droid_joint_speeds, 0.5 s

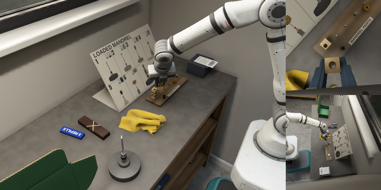R joints -12 19 109 -29 47 -101, 578 29 134, 21 -32 -93, -75 -65 5, 21. Torso joints 465. Camera 190 775 752, 42 -65 -63, -84 -54 0

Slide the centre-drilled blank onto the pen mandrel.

[-0.36, -0.17, 0.02, 0.29, -0.10, -0.64, 1.00, 0.000]
